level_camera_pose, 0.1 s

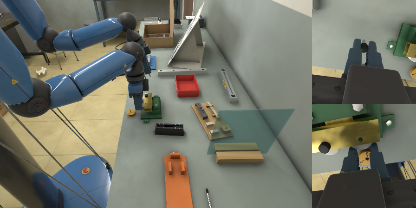R -87 488 589, 1 100 0, 0 0 -100, 22. L -54 430 769, 30 95 1, 1 1 -100, 12. Base. Camera 538, -2 64 77, 100 4 0
R478622397501600500500500400022 L486608442530595501501501400012 B500500500

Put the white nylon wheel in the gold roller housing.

R477621397 L486607442530595501501501400000
